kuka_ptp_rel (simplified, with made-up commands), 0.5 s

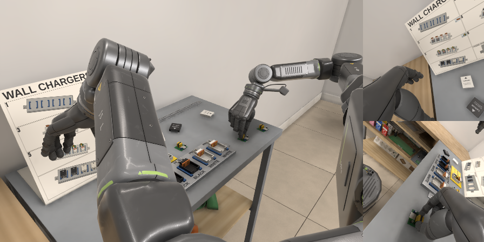R joints 120 86 -119 117 118 -59 -54, 370 -311 19, 0 0 -100, 27 96 0, 3, tips 15 33 125, 16 57 126, 6 44 70, -10 40 62, -21 39 55. L joints 115 50 -85 97 77 -82 48, 567 238 209, 0 0 -100, -100 0 0, 96, tips 15 12 123, 21 -106 124, 4 -106 125, -13 -107 122, -28 -104 102. Torso joints 208. Base. Camera 232 551 525, 35 -80 -48, -91 -42 3

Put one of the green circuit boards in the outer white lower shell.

R: PTP_REL {A1 2.03, A2 -0.45, A3 2.90, A4 0.70, A5 0.82, A6 -2.69, A7 3.33}
R: GRIP(0.0)
R: SET_thumb({thumb_x 0.2, thumb_y -0.9, thumb_z 0.8})
R: SET_middle({middle_x 0.0, middle_y 0.1, middle_z -3.2})
R: SET_ring({ring_x 0.1, ring_y 0.9, ring_z -1.9})
R: SET_little({little_x -0.6, little_y 0.9, little_z -1.6})
